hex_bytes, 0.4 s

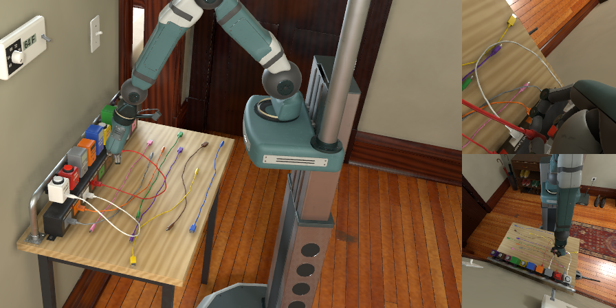R -248 984 1443, -17 81 56, -31 50 -81, 0, tips 17 36 106, 26 54 108, 7 45 62. Base. Camera 1216, 6 55 83, 99 -11 0

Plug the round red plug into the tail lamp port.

7BBBA3A557BE78A72CFFF80F7FF8027FF80D808800800800800800800
